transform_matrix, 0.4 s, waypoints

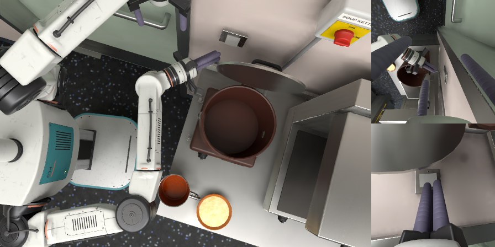R 623 385 339, 82 56 -14, 36 -69 -63, 8. L 455 419 524, 0 0 -100, 0 100 0, 116. Camera 552 52 1248, -1 10 -99, 99 11 1
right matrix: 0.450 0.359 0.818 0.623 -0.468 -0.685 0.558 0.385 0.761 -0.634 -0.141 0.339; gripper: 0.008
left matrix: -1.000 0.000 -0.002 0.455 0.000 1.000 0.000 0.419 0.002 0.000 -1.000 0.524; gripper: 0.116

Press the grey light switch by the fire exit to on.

right matrix: 0.450 0.360 0.817 0.633 -0.467 -0.685 0.559 0.389 0.761 -0.633 -0.140 0.337; gripper: 0.000
left matrix: -1.000 0.000 -0.001 0.455 0.000 1.000 0.001 0.419 0.001 0.001 -1.000 0.524
